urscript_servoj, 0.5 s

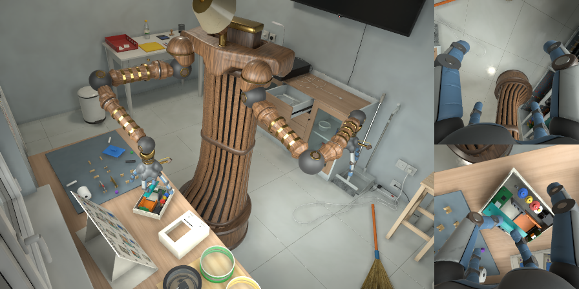R joints 27 95 -116 113 85 -64 69, 560 -43 93, -1 -1 -100, 96 29 -2, 30, tips 0 -24 178, 116 0 177, 0 25 178, -116 0 177. L joints 62 76 87 115 -79 -99 53, -153 714 210, 0 0 -100, 66 75 0, 195, tips 0 110 179, 110 0 179, 0 -110 179, -110 0 179. Torso joints 346. Base. Camera 1322 837 1279, -66 -42 -62, -58 82 6
servoj([0.4647, 1.6545, -2.0324, 1.9670, 1.4776, -1.1189, 1.2073]) # right
rq_move(216) # right
set_thumb([0.000, -0.024, 0.178]) # right
set_index([0.116, 0.000, 0.177]) # right
set_middle([0.000, 0.025, 0.178]) # right
set_ring([-0.116, 0.000, 0.177]) # right
servoj([1.0785, 1.3267, 1.5125, 2.0145, -1.3756, -1.7294, 0.9205]) # left
rq_move(0) # left
set_thumb([0.000, 0.110, 0.179]) # left
set_index([0.110, 0.000, 0.179]) # left
set_middle([0.000, -0.110, 0.179]) # left
set_ring([-0.110, 0.000, 0.179]) # left
set_torso([0.346])
set_base([0.000, 0.000, 0.0000])

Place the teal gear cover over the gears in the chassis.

servoj([0.3158, 1.6293, -2.0133, 1.9032, 1.4792, -1.1342, 1.2529]) # right
rq_move(235) # right
set_thumb([0.000, -0.018, 0.176]) # right
set_middle([0.000, 0.018, 0.175]) # right
set_ring([-0.115, 0.000, 0.177]) # right
servoj([1.0797, 1.3306, 1.5073, 2.0175, -1.3813, -1.7335, 0.9168]) # left
set_torso([0.343])
set_base([0.000, 0.000, 0.0002])
